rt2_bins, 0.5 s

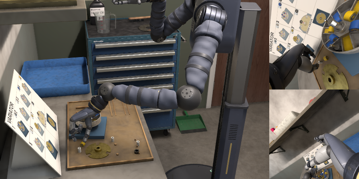R 426 53 1419, 21 97 -11, 96 -19 19, 96, tips 15 -12 123, 21 106 124, 4 106 125, -13 107 122, -28 104 102. L 562 482 962, 1 42 -91, -100 -2 -2, 12, tips 14 -27 125, 15 -66 125, 6 -43 74, -10 -40 66, -21 -39 59. Camera 218 1548 1769, 10 -88 -47, -99 -11 0

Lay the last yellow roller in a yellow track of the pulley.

0 128 128 128 128 128 128 0 128 128 128 128 128 128 128 128 128 128 128 128 128 128 128 129 124 128 118 125 237 223 128 128 128 128 128 128 128 128 128 128 128 128 128 128 128
